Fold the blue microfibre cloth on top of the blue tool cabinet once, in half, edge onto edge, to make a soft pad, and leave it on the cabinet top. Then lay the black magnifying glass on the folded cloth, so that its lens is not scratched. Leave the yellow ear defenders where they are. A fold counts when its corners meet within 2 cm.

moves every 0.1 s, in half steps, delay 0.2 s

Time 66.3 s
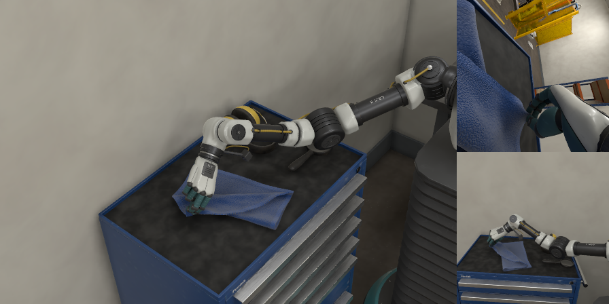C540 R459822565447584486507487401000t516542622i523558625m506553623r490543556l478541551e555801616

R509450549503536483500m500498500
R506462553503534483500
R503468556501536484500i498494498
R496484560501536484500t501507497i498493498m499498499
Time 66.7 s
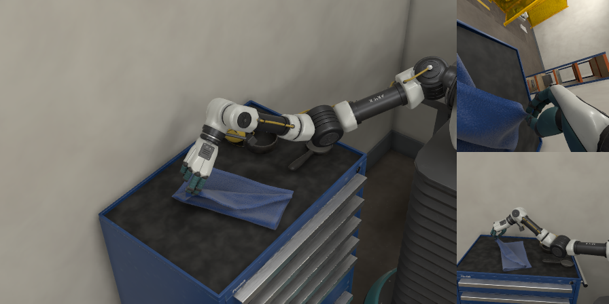C540 R460812573454589498483488402000t516543622i524558625m506553623r490543556l478541551e554800618

R491498563503536483500
R486510563503534483500
R486516563501532484500
R491518558501528488500
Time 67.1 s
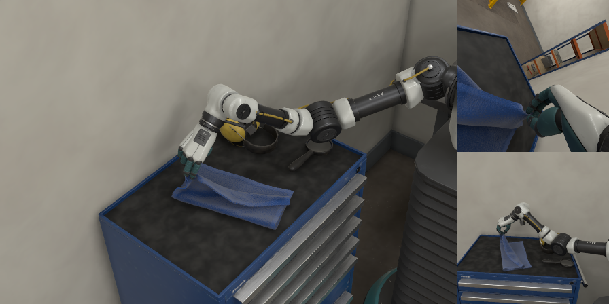C540 R459809585466594508459493409000t515542622i523557625m506552623r490543556l478541551e553798621

R496518555502524490500
R501516544501516493500
R504512536502510495500
R506508522
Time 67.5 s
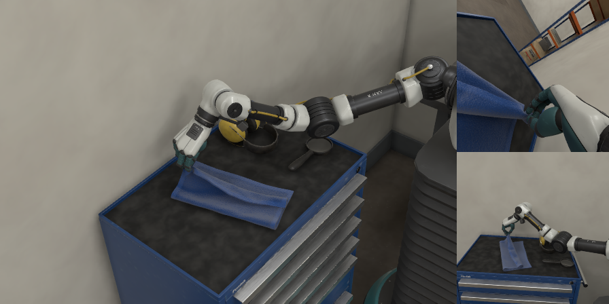C540 R456813597477596515442498419000t515542622i523557625m505551623r490543556l478541551e552796623

R507502510
hold
hold
hold
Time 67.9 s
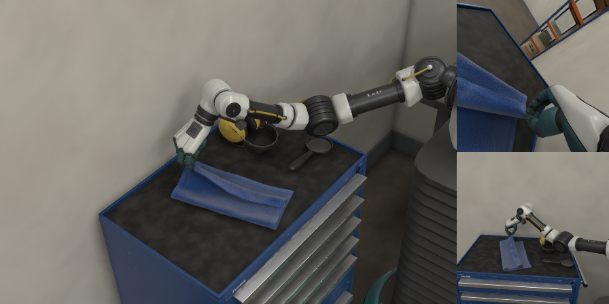C540 R457816602480597516438500421000t515542622i523556625m505551623r490543556l478541551e552798626

hold
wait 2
R505496511
R509498522
R512502539
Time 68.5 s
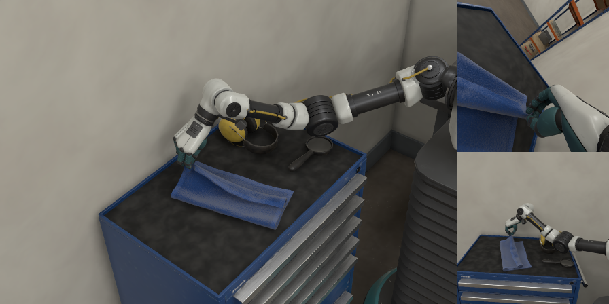C540 R457815602480597516438500421000t515542622i523556625m505551623r490543556l478541551e552798627

R516508546
R515518548
R515530539
R511538528
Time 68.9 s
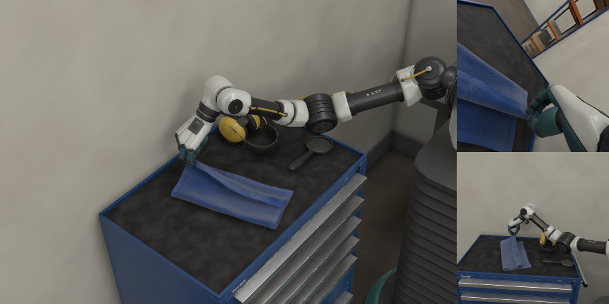C540 R458816608479596516438500421000t515542622i523556625m505551623r490543556l478541551e553800634

R511538517
R510530511
R508522507
R507510505
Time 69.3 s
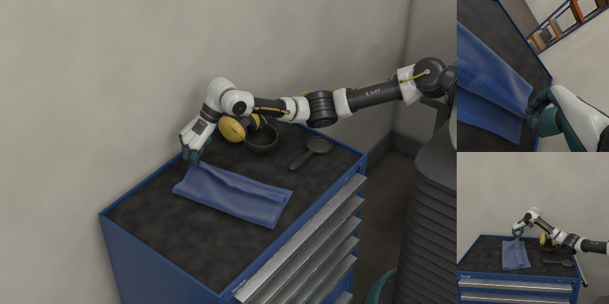C540 R459824614480597516438500421000t515542622i523556625m505551623r490543556l478541551e555804643

R505502502
hold
hold
hold
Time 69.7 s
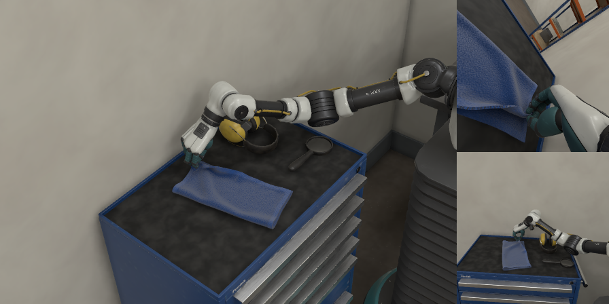C540 R460827615480597516438500421000t515542622i523556625m505551623r490543556l478541551e556806646

hold
hold
R504496498
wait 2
R503496501
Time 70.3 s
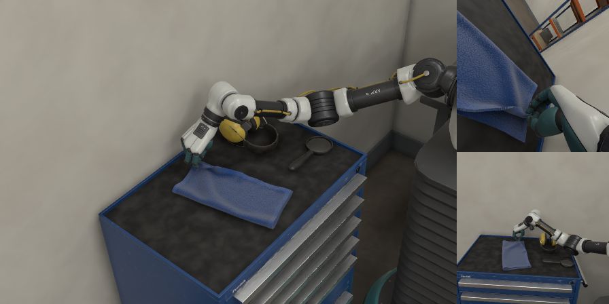C540 R460827615480597516438500421000t515542622i523556625m505551623r490543556l478541551e556806645

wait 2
R504494500t501501499i500499499m501503501r500499502l500500501
Rt501490501i500507500m501512502r500499503l501498505
R504492500t500483502i501513501m501516502r500498508
Rt500482502i500513501m500515502r500498507l501498506
R503492501t500489501
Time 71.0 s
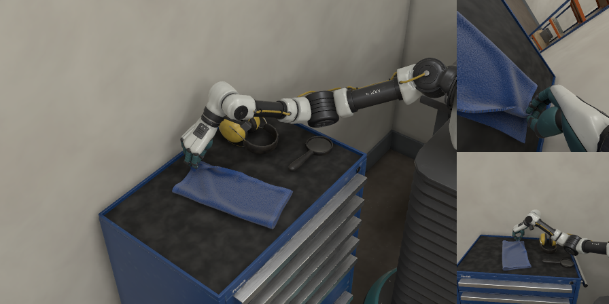C540 R460827614480597516438500421001t515541622i523558624m506555623r490542558l478541553e556806645

R504490500i500502500r500499503l500500503
R504480500
R504468500
R503462501
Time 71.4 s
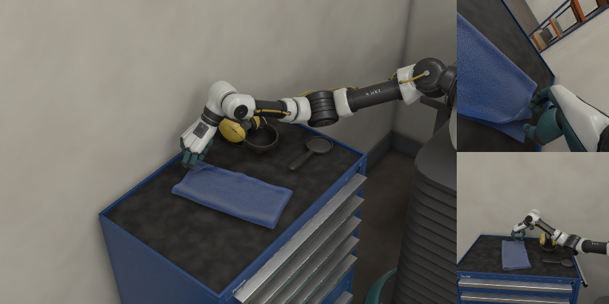C540 R460826615480597516438500421031t515524624i523570625m506570625r490540565l479539559e556805645

R504468500
R504480500
hold
hold
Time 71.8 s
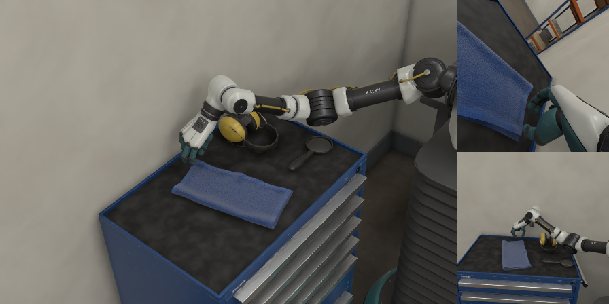C540 R460821615480597516438500421031t515523624i524570625m506570625r490540566l478539559e555803644

hold
R504492500
R504480500e500482500
R504462500498500501500e501464497
R504444500e502448495
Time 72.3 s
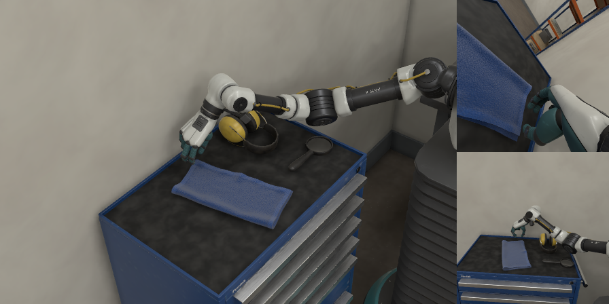C540 R460820615480597516438500421031t515523624i524570625m506570625r490540566l478539559e555803644

R505438502e500442491
R504440500e499442489
R503446501e500444491
R504454498e501448493
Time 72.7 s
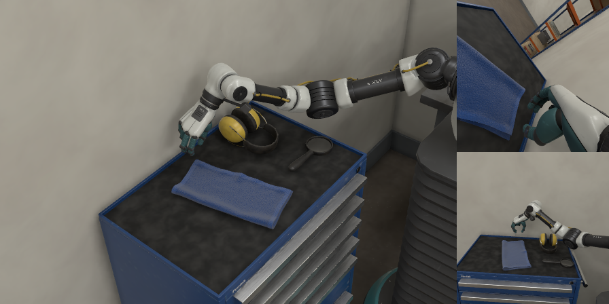C540 R460810615479597515438499421031t515523624i524570625m506570625r490540566l478539559e555795643

R504452500e502448495
R504454500e502450495
R504454500e500450496
R504456500e500450496
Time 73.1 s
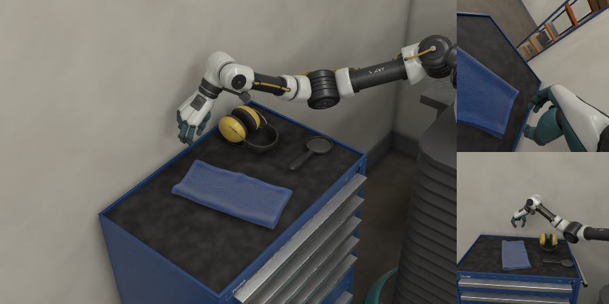C540 R460801615480597516438500421031t515523624i524570625m506570625r490540566l478539559e555785642

R503454501e500450496
R503460501e501454497
R504474500e502464499
hold
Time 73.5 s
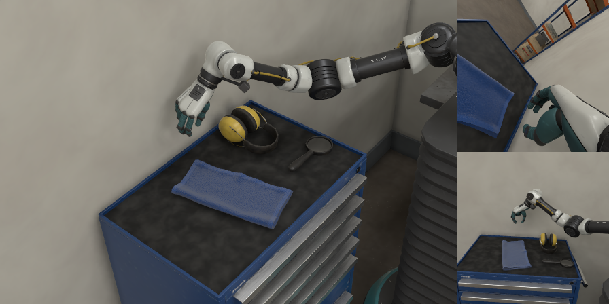C540 R460793615479597516438500421031t515523624i524570625m506570625r490540566l478539559e556776641

hold
hold
hold
hold
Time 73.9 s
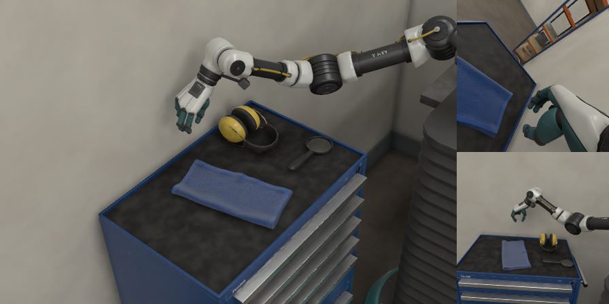C540 R460791615480597516438500421031t515523624i524570625m506570625r490540566l478539559e556772641

R522500500505518497500t500497500i500503500m500503500
R541510498508536494500
R561520492510550493500i500503500
R570518492509554496500
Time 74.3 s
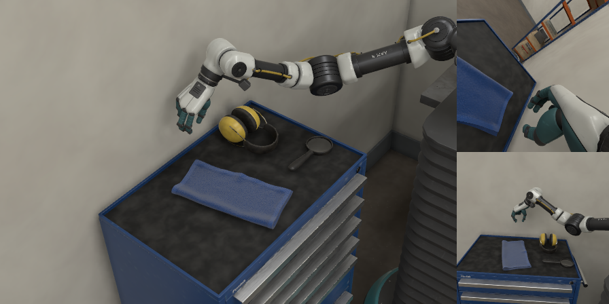C540 R462792615482597519433502426034t515522624i524571625m506571625r490540566l478539559e556773642

R578518491507556501500
R583518493504558507500
R591520491499558512500
R598520490495556516500
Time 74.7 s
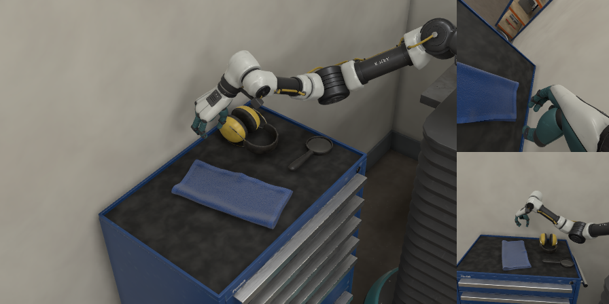C540 R475796614492596528411506454037t515521624i524573625m506573625r490540566l478539559e562783644

R603522492489554519500
R607526496484552521500
R612528501479550521500
R614530506475548521500
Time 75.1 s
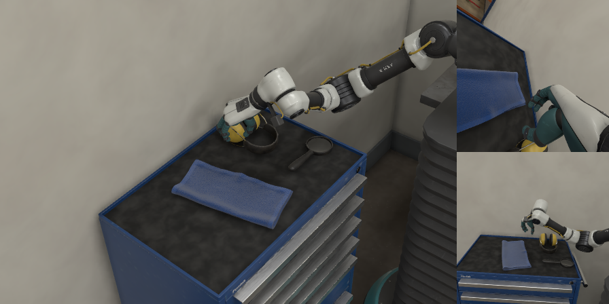C540 R493801612491596526401494489037t515521624i524573625m506573625r490540566l478539559e571795649

R613530511470544521500
R610530515468542520500
R606528521465542519500
R604528525465542519500
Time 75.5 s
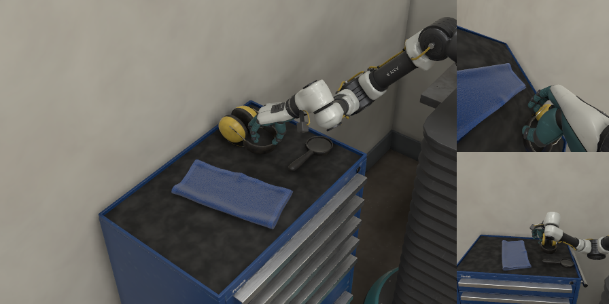C540 R514807614482598513405480522037t515521624i524573625m506573625r490540566l478539559e583805658

R599530529464540518500
R594534532463538516500
R576538532469532513500
R558540527478526509500
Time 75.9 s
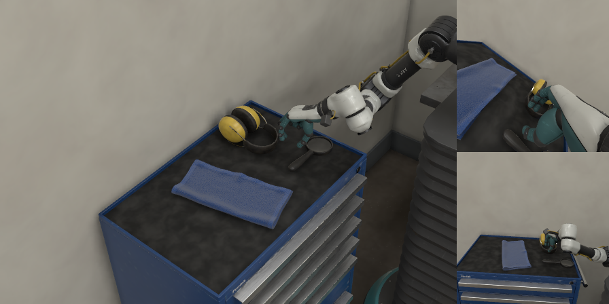C540 R533813619471595495417477552037t515521624i524573625m506573625r490540566l478539559e600811668

R536536518487516504500
R520530508494508501500
R507518501
R503508496
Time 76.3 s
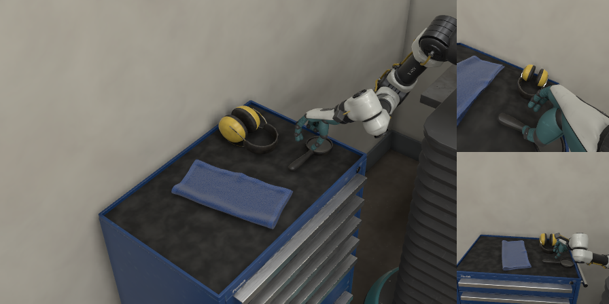C540 R543820624464592487428481567037t515521624i524573625m506573625r490540566l478539559e615813676

hold
hold
hold
hold
hold
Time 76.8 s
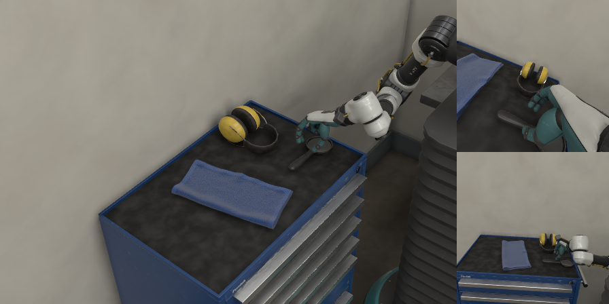C540 R543822624464592487428482567037t515521624i524573625m506573625r490540566l478539559e618813677

R498498492
hold
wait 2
R501512497
R502524499
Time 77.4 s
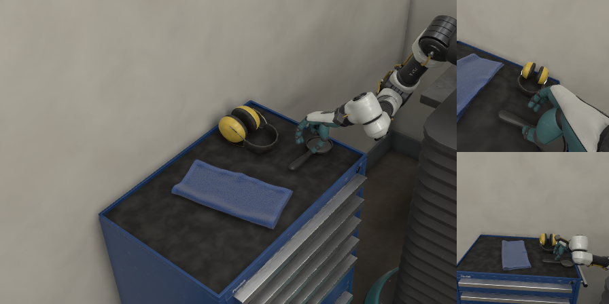C540 R543822624464592487428482567037t515521624i524573625m506573625r490540566l478539559e618814675

R502534499
R501534497500498500500
R501532497
R501526497
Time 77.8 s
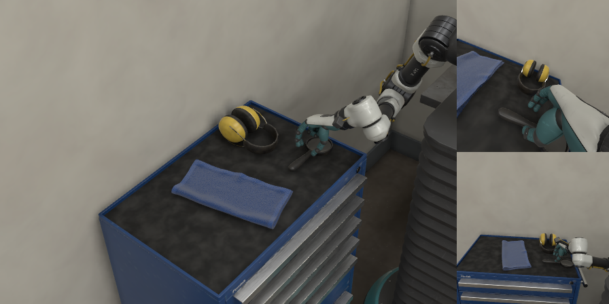C540 R543826624464592487428482567037t515521624i524573625m506573625r490540566l478539559e621814676

R501520497
R500516496
hold
hold
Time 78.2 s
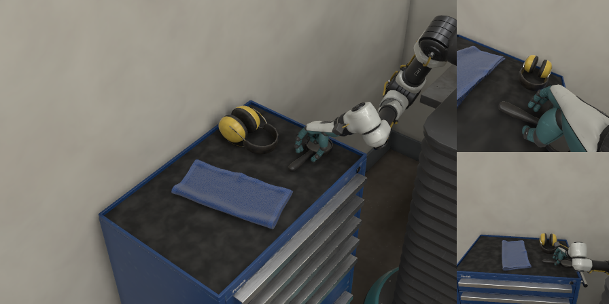C540 R543832624464592486428482567037t515521624i524573625m506573625r490540566l478539559e624814676

hold
Rt500503501i500495500m500495500
hold
R499504498t500504501i500495500m500495500
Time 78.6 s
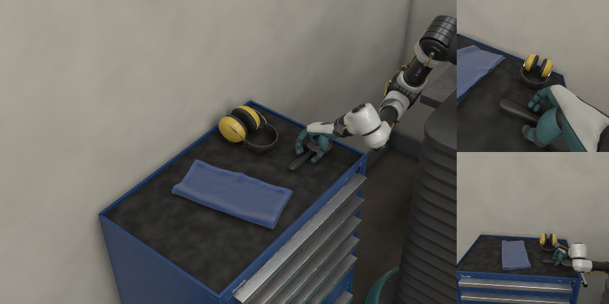C540 R543832624464592486427482566036t515522624i524573625m506573625r490540566l478539559e625815676

Rt500504500i500495500m500495500
Rt499505500i500495500m500495500
Rt499505500i500495500m500495500
Rt499505500i500495500m500494500
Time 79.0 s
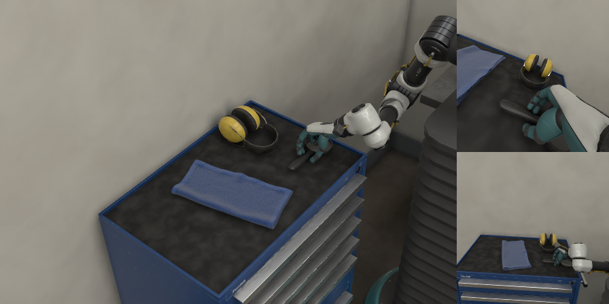C540 R543832624464592486427482566027t516525625i524567625m506567625r490540566l478539559e624814676

Rt499505500i500495500m500494500
Rt499505500i500495500m500494500
Rt498500500i500495500m500499500
Ri500495500m500500499
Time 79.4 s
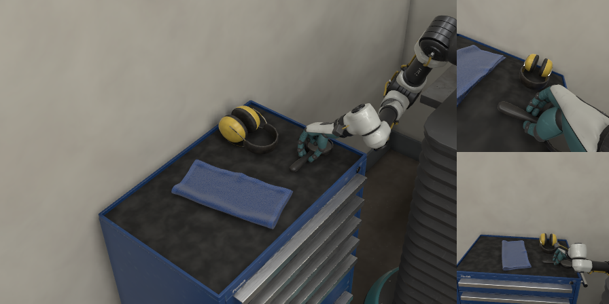C540 R543833624464592486427482566016t517530625i524561625m506560626r490540566l478539559e625814676

Rt499507498i499498499m500495498
Rt500515496i499495498m500491497r500501498l501500498
Rt501523492i498492496m499488495r500500497
Rt501524492i498490496l501500497
Rm499488494r500500497
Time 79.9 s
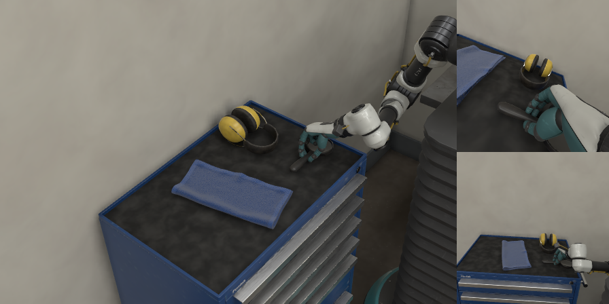C540 R543833624464592486428482566012t516531625i524558626m507559626r490540566l478539559e625814676

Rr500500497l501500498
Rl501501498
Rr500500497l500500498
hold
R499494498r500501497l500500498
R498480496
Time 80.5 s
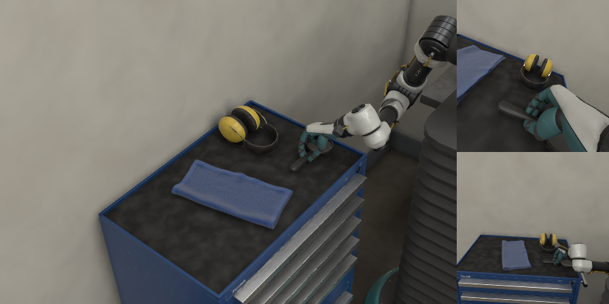C540 R543833624464592486427482566011t516532625i524557625m506559626r490540561l479540555e625815676

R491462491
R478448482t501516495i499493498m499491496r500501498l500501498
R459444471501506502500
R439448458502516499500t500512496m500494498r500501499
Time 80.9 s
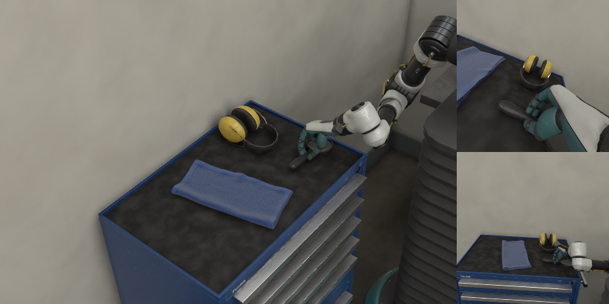C540 R542830624464592486428482567011t516532625i524557625m506558626r490541558l479540553e622814676

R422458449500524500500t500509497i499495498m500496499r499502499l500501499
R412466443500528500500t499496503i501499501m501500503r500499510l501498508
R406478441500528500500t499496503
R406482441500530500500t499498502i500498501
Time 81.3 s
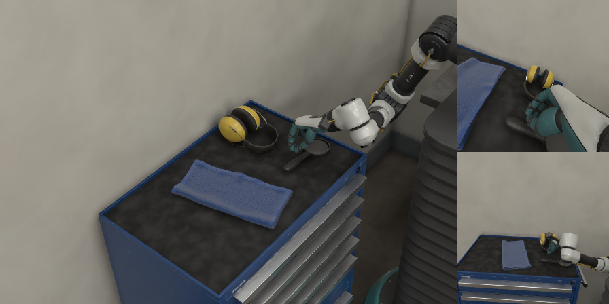C540 R532820618463592489434482572000t516544622i523553624m506551623r490542556l478541551e609818660

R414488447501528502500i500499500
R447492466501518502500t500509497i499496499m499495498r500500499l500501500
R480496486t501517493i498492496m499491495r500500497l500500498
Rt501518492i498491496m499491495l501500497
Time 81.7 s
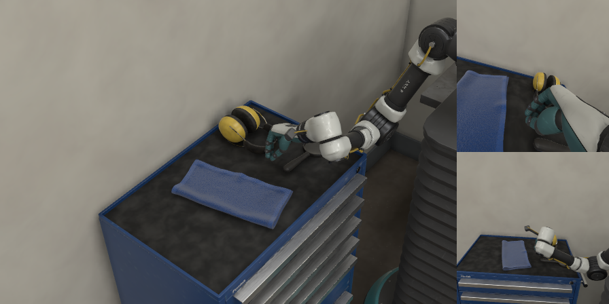C540 R514817607462593497449482584000t516541624i524552625m507551626r490540566l479539559e597817634

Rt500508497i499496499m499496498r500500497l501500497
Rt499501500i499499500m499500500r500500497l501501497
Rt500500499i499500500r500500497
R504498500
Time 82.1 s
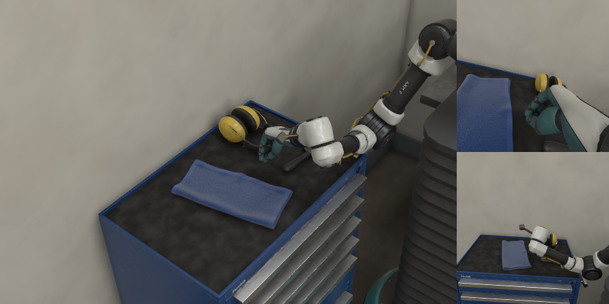C540 R511817605462592498451482585000t516544623i524551625m506549625r490540563l479539556e595816631

R520498508500496500500t500497500i500504500m500505500r499500500
R539498521499492498500t500487501i501511500m501514501r500500502l500500502
R562498536500484496500t499480501i501515500m501522501r500500504l500499503
R579500548500476491500t499482501i500517500m500519500l501498503
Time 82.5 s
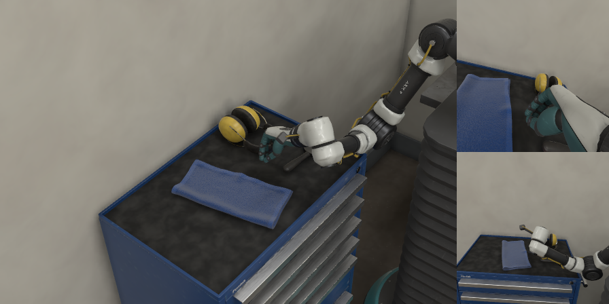C540 R512818606462592498451482585000t516542623i524552625m506550625r490540561l480540554e596817632

R589504554500470491500i499512500l500499502
R586508553500468491500r500500502l500500502
R578512544500472491500m500501500
R563516534498478492500i500501500
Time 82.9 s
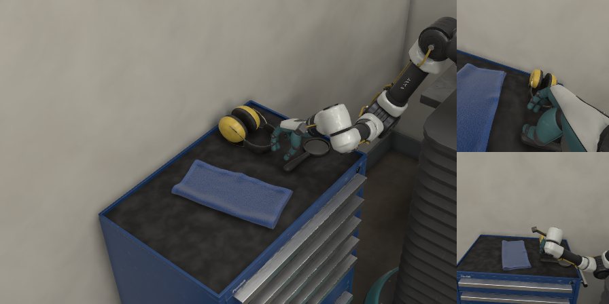C540 R525818614466594493438484577034t515522624i524571625m506572625r490540564l480538558e602818650

R546518522499486494500
R531518514500490496500
R518510505
hold
